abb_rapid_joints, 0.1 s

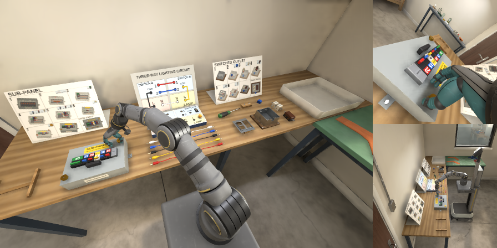R joints -18 58 20 53 20 54 -73, 528 352 82, -1 0 -100, 1 100 0, 37, tips 13 12 105, 20 62 105, 6 62 106. Torso joints 560. Base. Camera 15 133 681, 64 -22 -74, -32 -95 0
MoveAbsJ [-17.6,58.4,19.7,53.2,19.9,54.4,-72.9], vmax, fine, tool0;
g_MoveTo 37.4;
Set_thumb [13.4,12.4,104.7];
Set_index [20.1,62.3,105.4];
Set_middle [5.6,62.5,105.6];
Set_torso [560.0];
Set_base [0.0,0.0,0.0];

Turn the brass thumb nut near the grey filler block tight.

MoveAbsJ [-20.3,61.6,19.0,47.1,19.1,56.0,-70.5], vmax, fine, tool0;
g_MoveTo 33.3;
Set_thumb [12.7,16.1,104.5];
Set_index [20.1,62.4,105.4];
Set_middle [5.6,62.4,105.6];
Set_base [-0.1,-0.2,0.0];
